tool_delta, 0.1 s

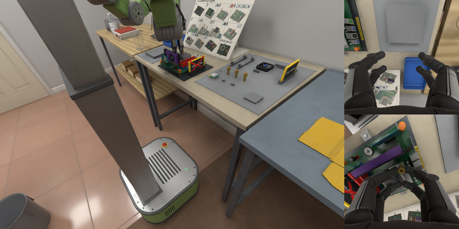R -9 323 890, 0 100 0, -16 0 99, 11, tips 18 -13 146, 18 13 146, -18 9 144, -18 -7 144. L -82 250 1113, 0 100 0, -56 0 83, 72, tips 18 44 147, 18 -44 147, -18 -44 147, -18 44 147. Base. Camera 1193, -9 66 74, 99 13 0

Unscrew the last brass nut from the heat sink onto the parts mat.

R501506500500500463489t500512495i500480491m500487494r500512494 L500500500t500500500i500500500m500500500r500500500 B500500500
